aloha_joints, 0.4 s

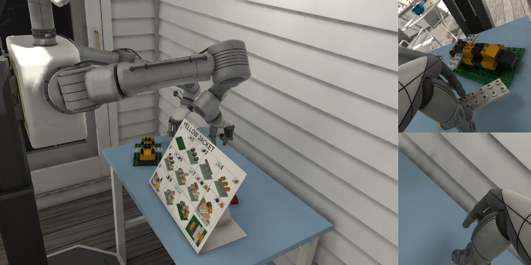R joints 97 51 -111 103 -128 42 -93, 629 -136 903, 0 0 -100, 98 18 0, 26, tips 14 21 134, 16 80 135, 7 47 80, -11 44 71. L joints 64 39 -72 77 112 -87 -103, 592 170 810, -1 3 -100, 86 52 1, 13, tips 16 -31 122, 18 -72 124, 7 -48 70, -11 -45 62. Torso joints 739. Base. Camera -99 -1097 1572, 49 74 -46, 85 -52 6
[1.120, 0.684, -1.256, 1.340, 1.948, -1.526, -1.801, 0.12, 0.016, -0.031, 0.122, 0.018, -0.072, 0.124, 0.007, -0.048, 0.070, -0.011, -0.045, 0.062, 1.686, 0.885, -1.945, 1.798, -2.232, 0.737, -1.631, 0.25, 0.014, 0.021, 0.134, 0.016, 0.080, 0.135, 0.007, 0.047, 0.080, -0.011, 0.044, 0.071, 0.739, 0.000, 0.000, 0.000]

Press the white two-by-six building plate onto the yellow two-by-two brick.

[1.088, 0.836, -1.243, 1.657, 1.979, -1.343, -1.383, 0.00, 0.016, -0.035, 0.121, 0.018, -0.068, 0.122, 0.007, -0.048, 0.069, -0.011, -0.045, 0.063, 1.687, 0.885, -1.945, 1.798, -2.231, 0.737, -1.632, 0.25, 0.014, 0.021, 0.134, 0.016, 0.080, 0.135, 0.007, 0.047, 0.080, -0.011, 0.044, 0.071, 0.739, 0.000, 0.000, 0.000]
